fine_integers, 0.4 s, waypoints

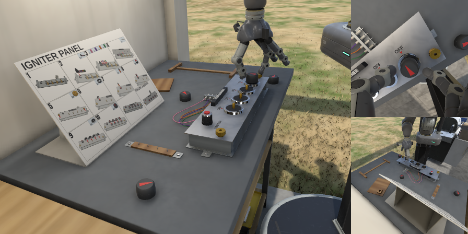R 336 -176 98, -1 0 -100, -89 -45 1, 55, tips 0 -40 176, 30 124 157, 0 38 178, -30 124 157. Base. Camera 538 795 428, 8 -89 -46, -100 -5 -8
33572,-17608,9778,26730,-16427,-119,5461,0,-3999,17571,3034,12418,15742,0,3792,17779,-3034,12422,15724,0,0,0

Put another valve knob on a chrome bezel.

30435,-21030,11602,26406,-16823,-150,5555,0,-4097,17573,3034,12446,15718,0,3829,17786,-3034,12503,15704,-1,3,-1
